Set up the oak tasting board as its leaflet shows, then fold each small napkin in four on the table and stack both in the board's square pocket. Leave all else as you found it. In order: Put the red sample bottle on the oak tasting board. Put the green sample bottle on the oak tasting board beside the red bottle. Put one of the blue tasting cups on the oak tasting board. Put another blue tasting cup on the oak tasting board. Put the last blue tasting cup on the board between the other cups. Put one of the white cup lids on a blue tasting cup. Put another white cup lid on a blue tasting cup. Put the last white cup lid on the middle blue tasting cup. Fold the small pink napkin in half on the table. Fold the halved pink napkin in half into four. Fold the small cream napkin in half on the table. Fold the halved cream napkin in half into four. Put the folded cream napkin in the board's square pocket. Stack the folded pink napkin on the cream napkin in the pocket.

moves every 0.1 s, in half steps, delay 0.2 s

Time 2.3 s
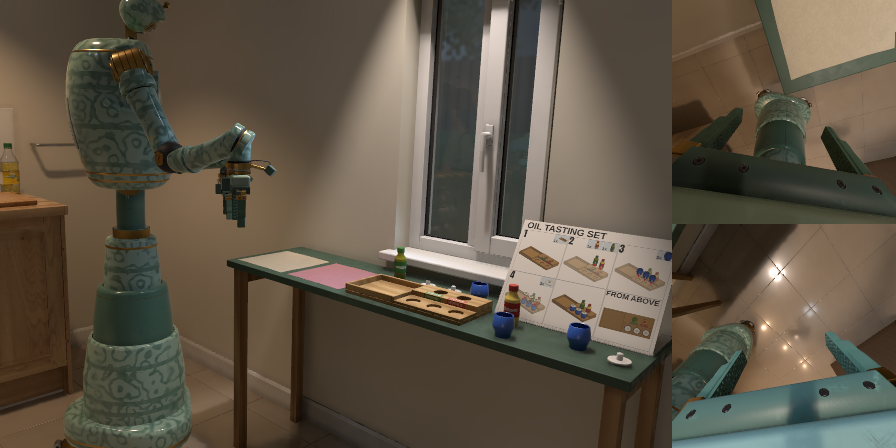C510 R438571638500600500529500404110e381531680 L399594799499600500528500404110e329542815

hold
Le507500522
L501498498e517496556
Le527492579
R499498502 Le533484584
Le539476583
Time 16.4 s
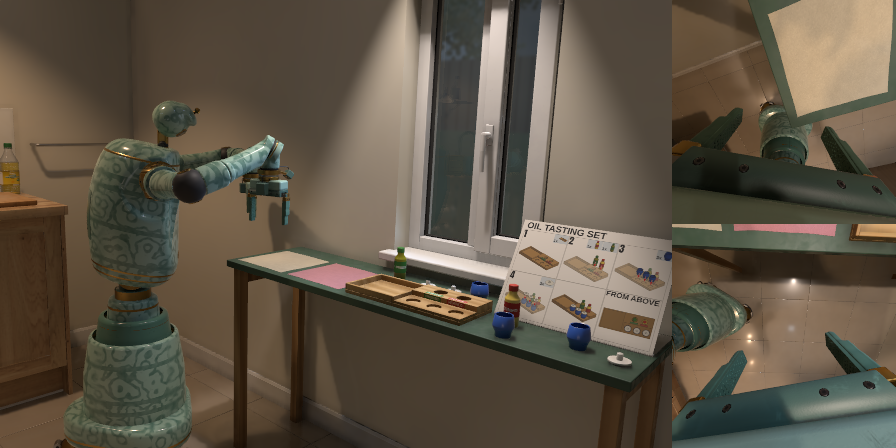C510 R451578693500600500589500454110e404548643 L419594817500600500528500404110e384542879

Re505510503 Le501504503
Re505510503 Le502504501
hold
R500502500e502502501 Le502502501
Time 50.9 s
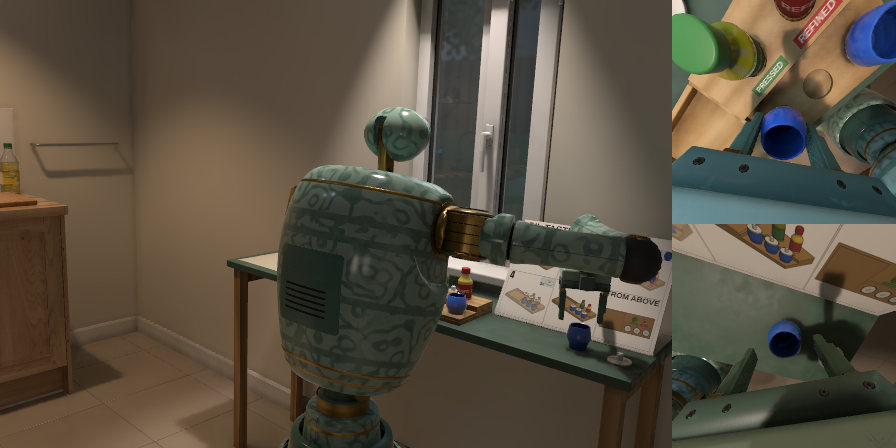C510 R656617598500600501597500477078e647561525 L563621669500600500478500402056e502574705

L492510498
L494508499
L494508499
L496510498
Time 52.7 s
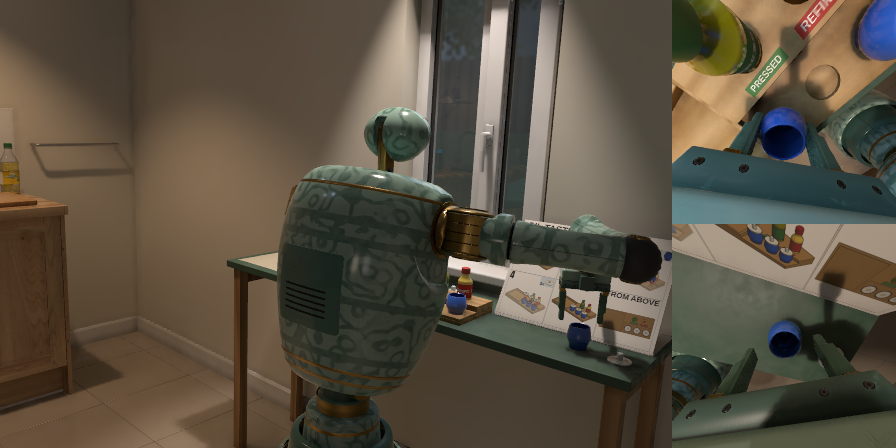C510 R656617598500600501597500477078e647561525 L562627669500600500478500402056e500578705

R501528498 L499492497
R499538497499500502500 L499482497
R499542497 L499460497
R498540499 L501440503500500500497
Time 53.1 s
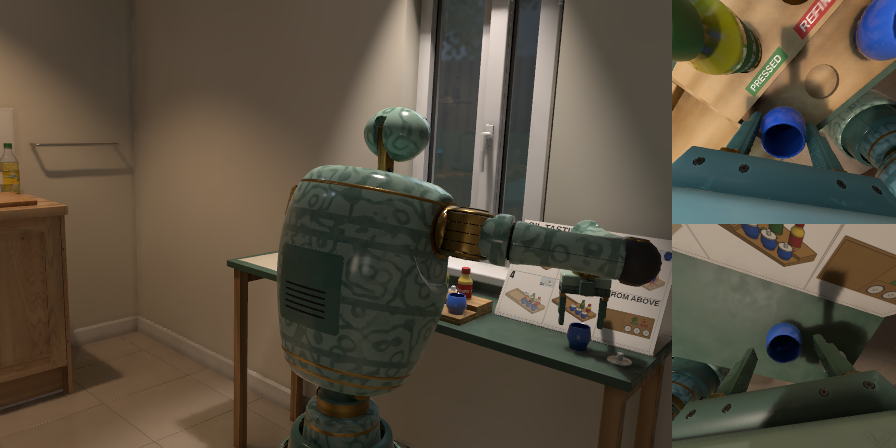C510 R656622598500600500597500477078e647563526 L562626669500600500478500402067e500576705

R500530500 L504426518
R500518500501500498471 L512424538500500500492
R498508499 L523456565e494478504
R498502499 L532494588499500502494e493510501
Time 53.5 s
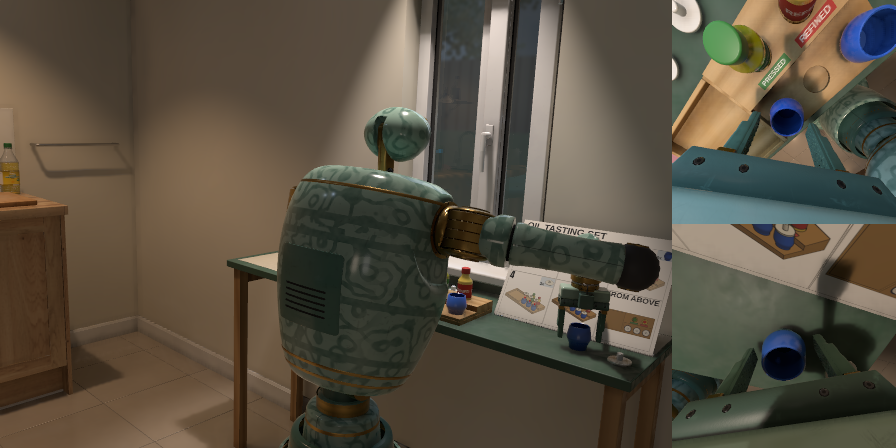C510 R656629598500600500597500477061e647566526 L563611673500600500478500402058e501565707

L533520599e499528497
R500500500 L534528600500500500494
R500492500 L537528600
R498478499500500500504 L537528600503500499494
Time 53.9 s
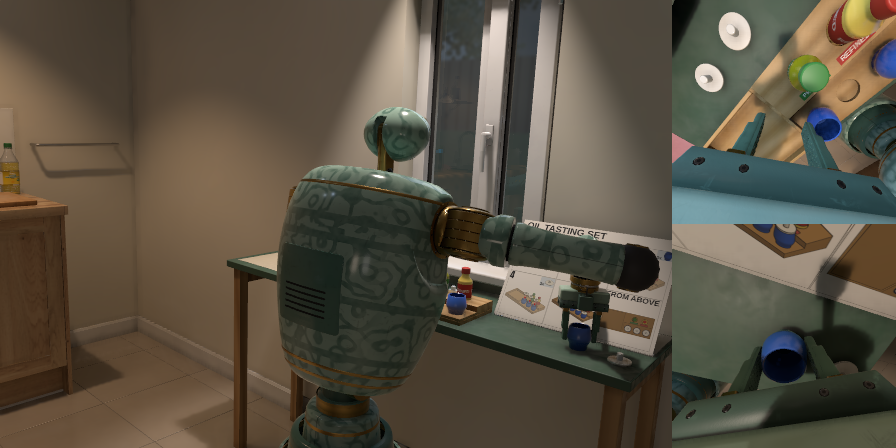C510 R656629598500600500597500477056e647566526 L569612690499600499478499402046e500567707

R494456504 L535528599
R486442511500498500500 L533530593503500499497
R460450531500496500500 L527530579
R434464551499492502500 L520532562
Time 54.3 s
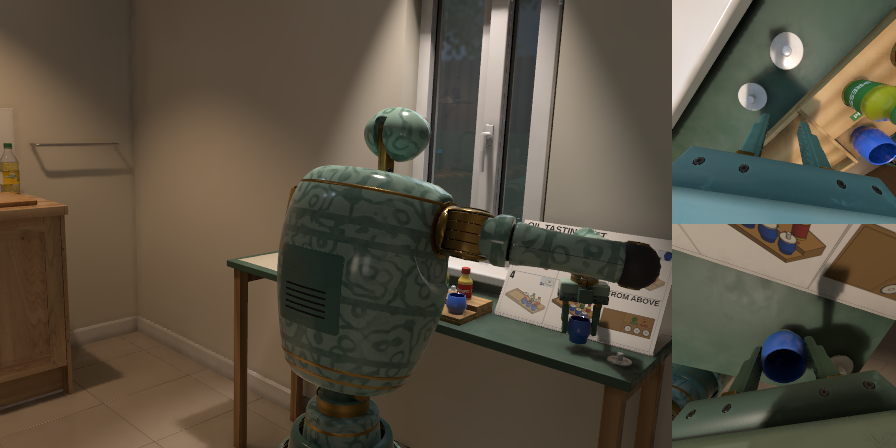C510 R655622599500600500598500478056e647563526 L577618713500600499478499402037e507573704

R418474564497492501500 L511526539
R413478566500492500500 L506520519
R413480566500492500500 L501512507
R413482566502490501500 L500506500
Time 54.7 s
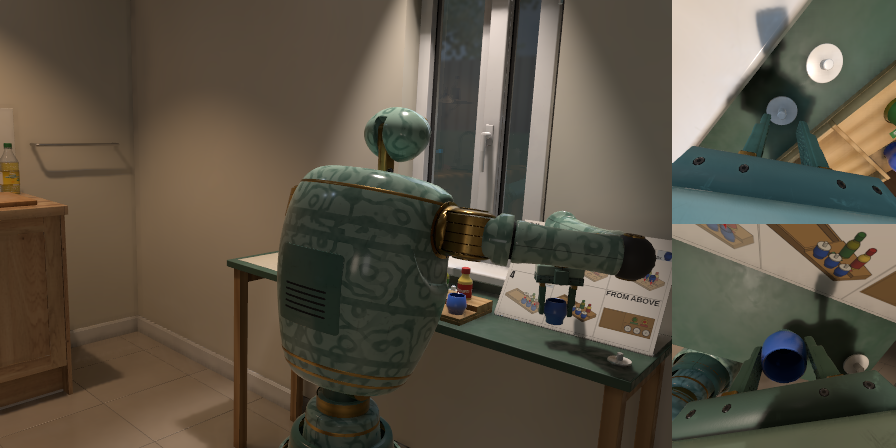C510 R641616609500600499598500482056e650562535 L580623722500600499478499402037e511575702

R412482567502490501500 L500504500500500500500
R412480567499492502500
R413480566500492500500
R413480566502492501500
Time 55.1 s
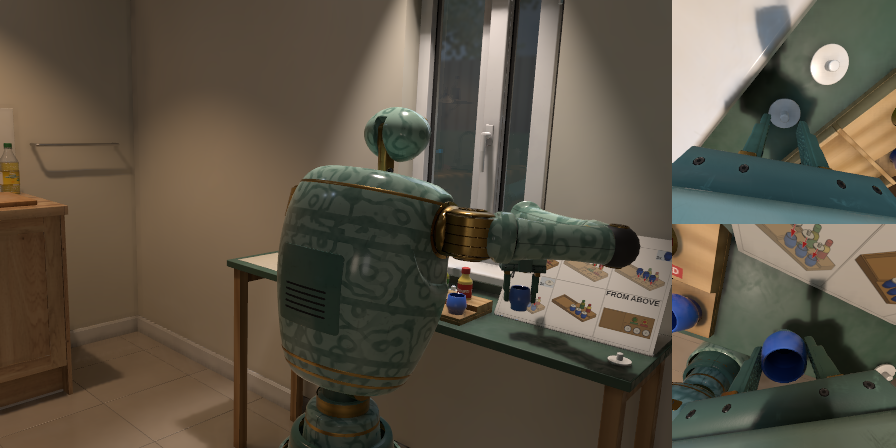C510 R622612623500600500599500489056e651561554 L580625723500600499478499402037e512576702

R413480566502492501500 L498498499
R415480567502492501500
R415480567502492501500
R415482567502492501500
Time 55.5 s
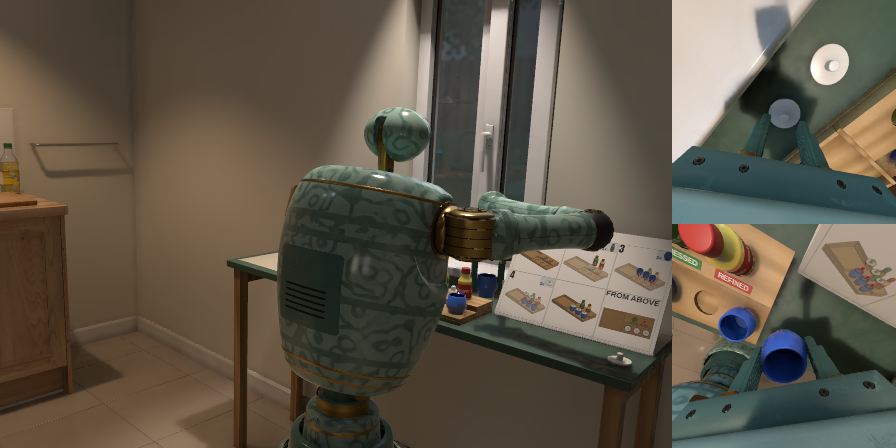C510 R604609637500600499600500495056e647556575 L580625723500600499478499402037e512576702

R413482566502490501500e443490590
R416490565502490501500e440498584
R427518555502494501500e446518567
R444548543502496501500e457540550
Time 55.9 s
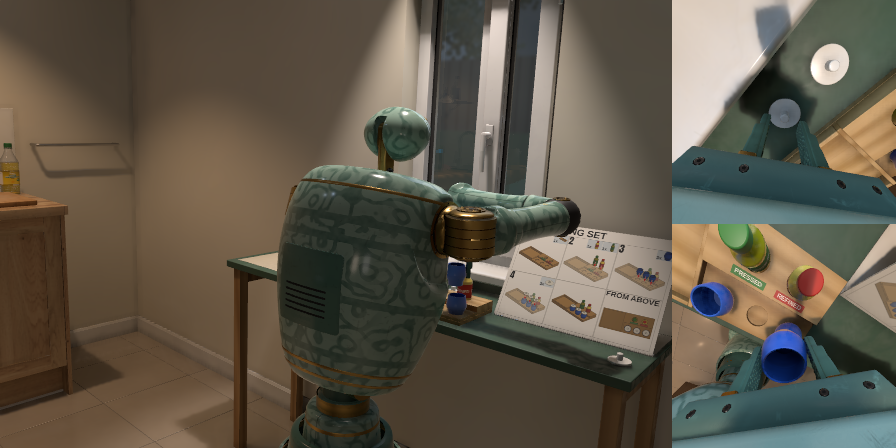C510 R583605652500600499600500502056e633552600 L580625723500600499478499402037e512575701

R469566525
R489568508502498501500
R500550500
R502530496
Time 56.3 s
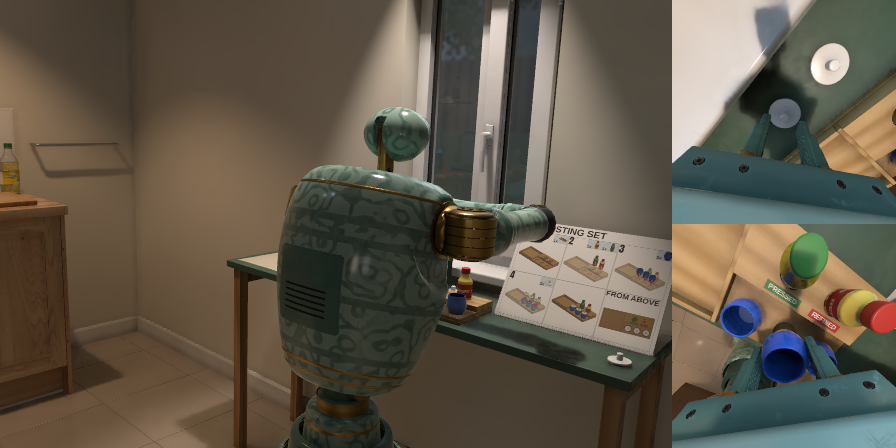C510 R575617658500600500600500504056e626561607 L580625723500600499478499402037e512576702

R501514498
hold
hold
R501500498
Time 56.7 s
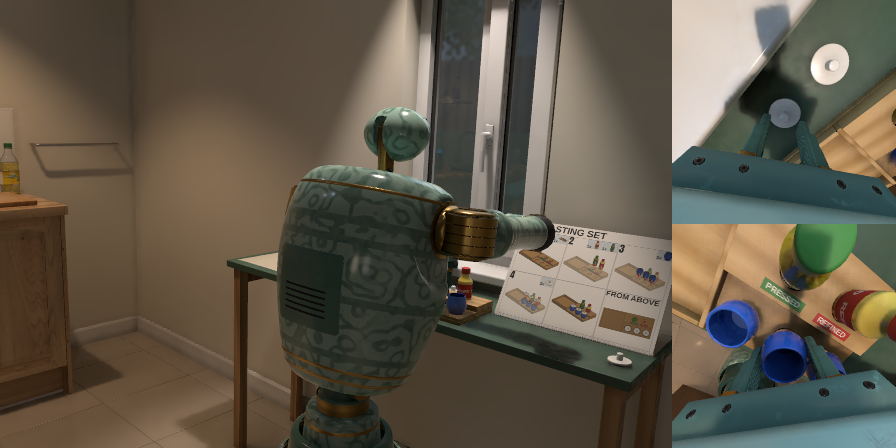C510 R575621658500600500600500504056e626564606 L580625723500600499478499402037e512576702

hold
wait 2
R497502496
R498506495
R499508493
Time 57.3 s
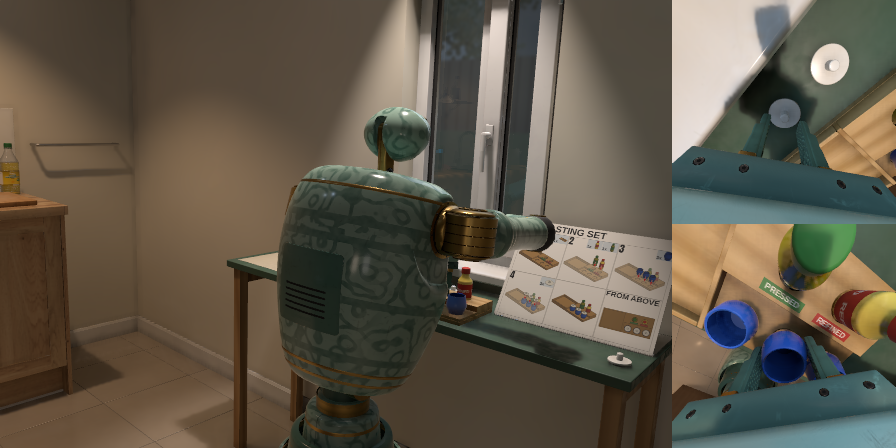C510 R575622658500600500600500504056e626565606 L580625723500600499478499402037e512576702

R499508493
R498510495
R499510497
R500508500
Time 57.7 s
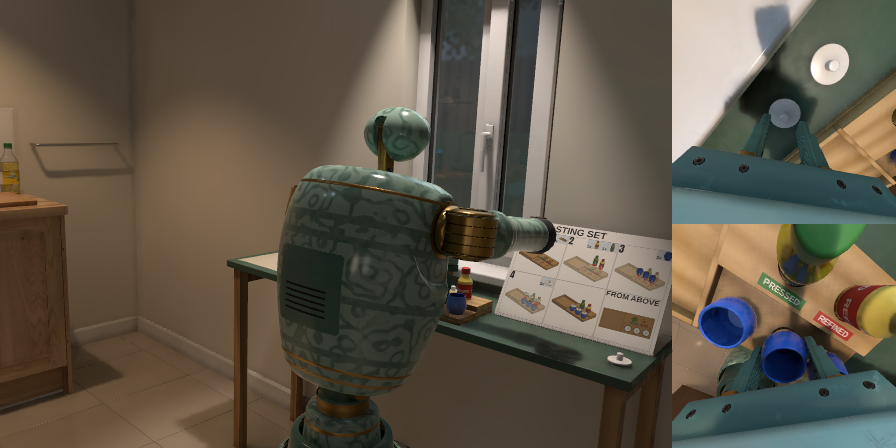C510 R575624657500600500600500504056e627566605 L580625723500600499478499402037e512576702

R500508500
R498510499
R498508499
hold
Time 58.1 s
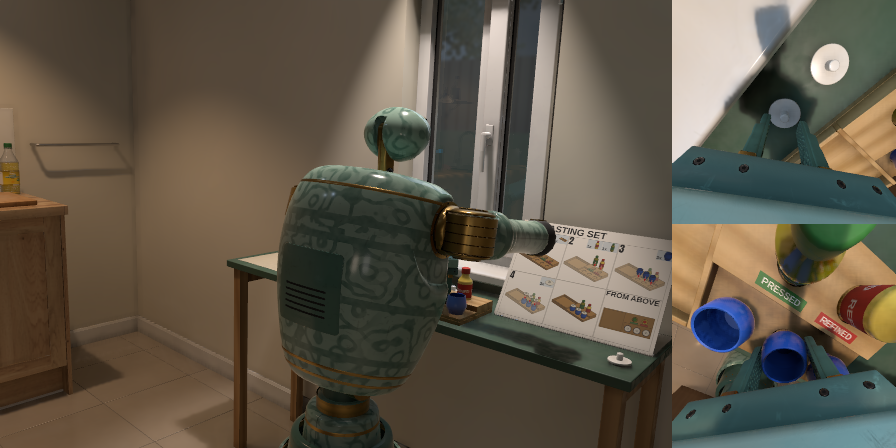C510 R575626657500600500600500504056e627567605 L580625723500600499478499402037e512576702

hold
R501502498500500500511 L501506498
R501500498 L502512496
R498492499 L502522496
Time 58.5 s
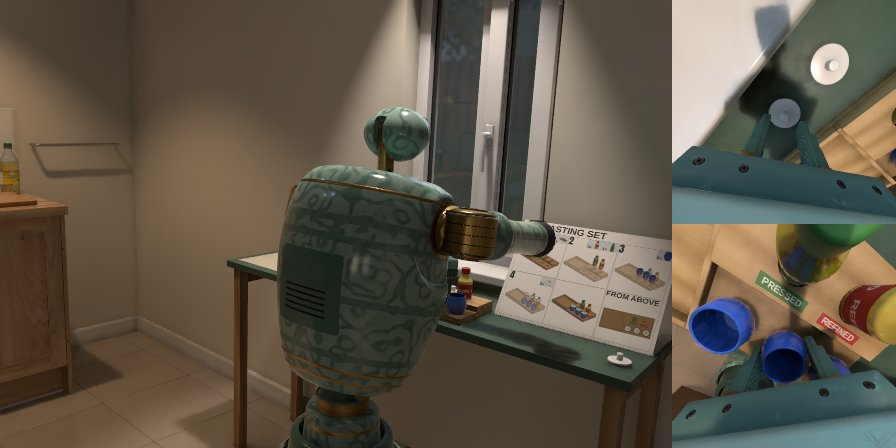C510 R575626657500600500600500504061e627568605 L580625723500600499478499402037e512576702

R498478499 L501528498
R498458499 L500528500
R504440496e504462500 L500518500503500499471
R522436480500500500497 L499508497
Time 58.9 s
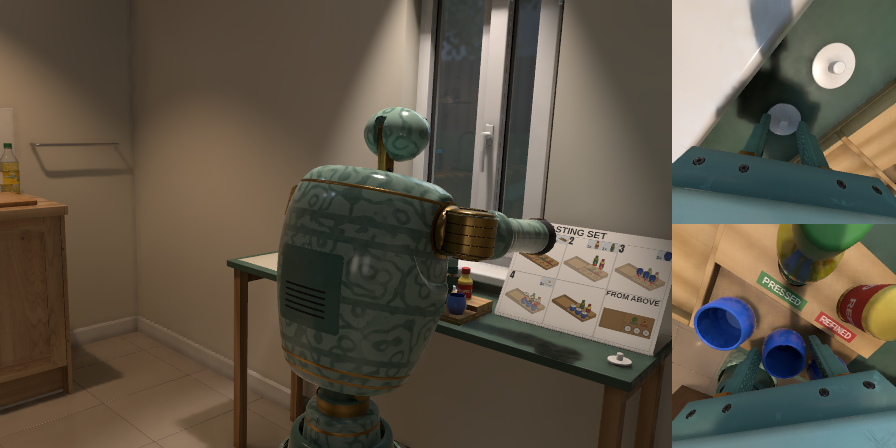C510 R575622657500600500600500504067e627565605 L580631722500600499478499402037e512579700

R542444461
R563466442
R576486431498500499495 L500498500
R580494426e556502412 L500488500
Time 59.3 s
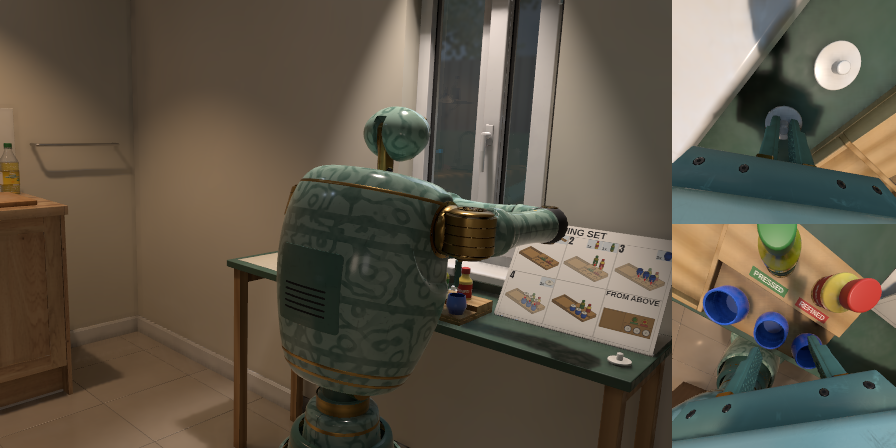C510 R582612652500600501600500504064e632558601 L580632722500600500478500402013e512579700

R583496425e551506405 L498476499500500500504
R581496424e544504401 L496454494
R580498426498500499495e536504397 L493436483
R580500426e528506396 L483432453
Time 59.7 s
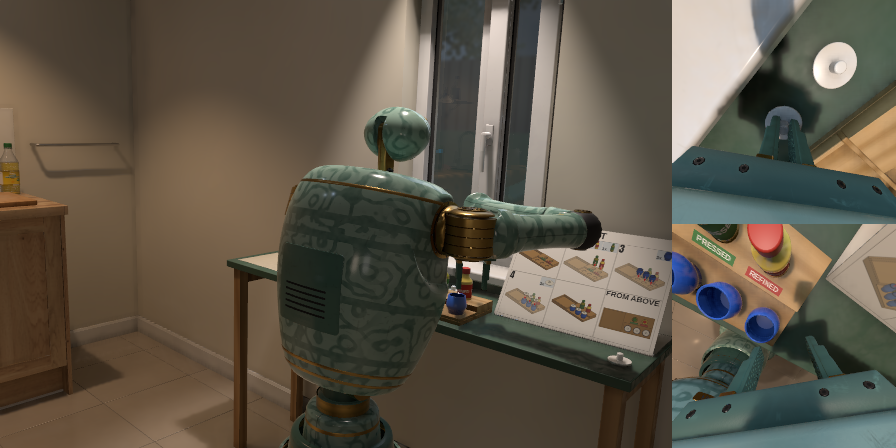C510 R601610635500600501600500505059e646558577 L580627722500600500478500402013e511577701

R580502426498500499497 L473438426
R581504424 L466446409
R580504426498500499497 L462452402497500501500
R580508426 L461462395e474476511
